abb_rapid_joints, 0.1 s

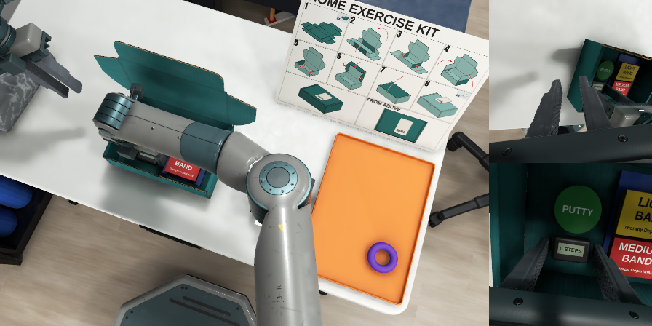R joints 76 -14 -100 70 -100 79 -94, 521 228 758, 0 0 -100, 0 -100 0, 65. L joints 76 68 -78 94 107 -79 48, 578 403 901, 0 -42 -91, 42 -82 38, 26. Torso joints 672. Base. Camera 317 -93 1767, 25 9 -96, 33 -94 0
T_ROB_R: MoveAbsJ [76.5,-14.4,-100.0,69.9,-100.4,79.4,-93.6], vmax, fine, tool0;
T_ROB_R: g_MoveTo 64.9;
T_ROB_L: MoveAbsJ [75.5,68.0,-77.6,94.1,107.2,-78.7,48.1], vmax, fine, tool0;
T_ROB_L: g_MoveTo 26.4;
Set_torso [671.5];
Set_base [0.0,0.0,0.0];

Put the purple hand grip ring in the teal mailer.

T_ROB_R: MoveAbsJ [77.5,-14.2,-99.3,70.8,-99.8,80.2,-93.3], vmax, fine, tool0;
Set_base [0.0,0.1,0.0];
